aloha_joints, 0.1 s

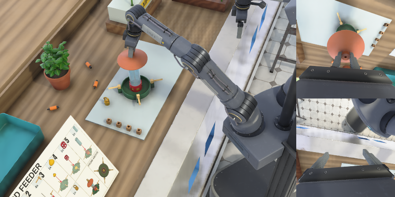R joints -42 21 0 80 -15 93 -7, 379 -20 1248, 0 0 -100, -77 64 0, 110. L joints 23 25 11 45 -29 94 25, 509 491 1252, 12 12 -99, -71 71 0, 25. Torso joints 582. Base. Camera -742 1033 2536, 58 -28 -77, -50 -87 -6
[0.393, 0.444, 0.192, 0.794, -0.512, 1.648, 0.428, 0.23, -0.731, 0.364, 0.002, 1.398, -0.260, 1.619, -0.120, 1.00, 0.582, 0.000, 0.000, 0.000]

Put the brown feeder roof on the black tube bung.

[0.410, 0.430, 0.190, 0.866, -0.503, 1.590, 0.441, 0.19, -0.731, 0.364, 0.002, 1.398, -0.260, 1.619, -0.120, 1.00, 0.582, 0.000, 0.000, 0.000]
